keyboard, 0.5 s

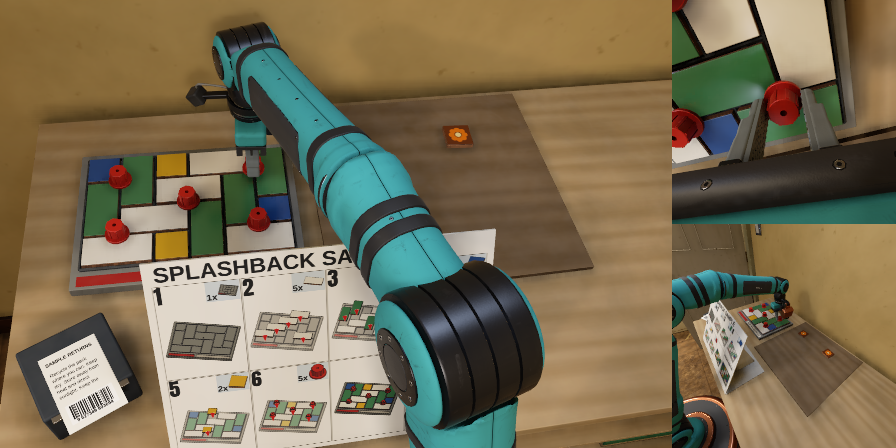R -89 829 733, 0 100 0, -8 0 100, 32. Base. Camera 884, 5 81 59, 100 -6 0

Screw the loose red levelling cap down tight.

> q60
